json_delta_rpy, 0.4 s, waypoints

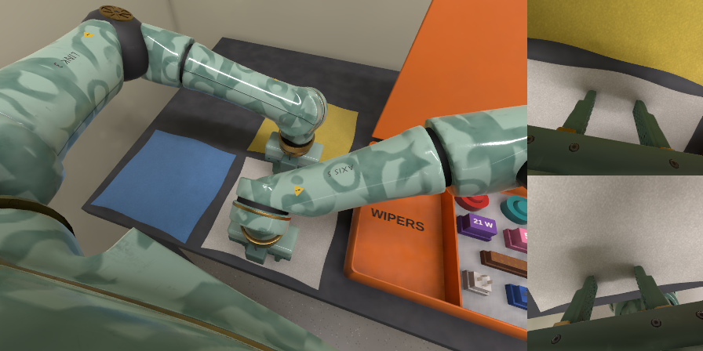R 269 101 15, 0 0 -100, 16 -99 0, 52. L 452 130 14, -1 0 -100, 15 -99 0, 52. Base. Head 29 57. Camera 146 34 514, 47 26 -84, 48 -88 0

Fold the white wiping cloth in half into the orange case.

{"right": {"position": {"x": -0.8, "y": -0.6, "z": -3.5}, "rotation": {"roll": 0.1, "pitch": -0.1, "yaw": 0.0}}, "left": {"position": {"x": 0.5, "y": 0.1, "z": -3.7}}, "base": {"forward": 0.1, "left": 0.2, "turn_left": 0.0}, "head": {"pan": -0.1, "tilt": 0.0}}
